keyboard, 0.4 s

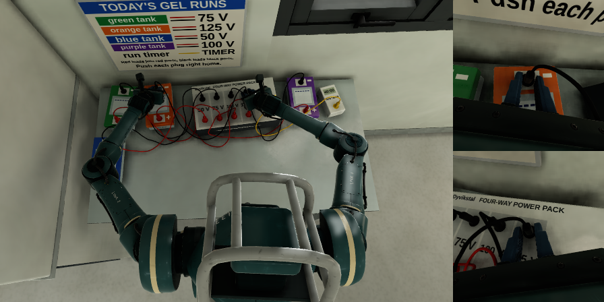R 87 1085 597, -37 70 62, 86 0 51, 21. L -292 1107 626, 9 70 71, 99 0 -13, 21. Base. Camera 1193, 0 95 30, 100 0 0

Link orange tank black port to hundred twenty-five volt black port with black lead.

R> d12 r27 s19 L> a3 r28 s21
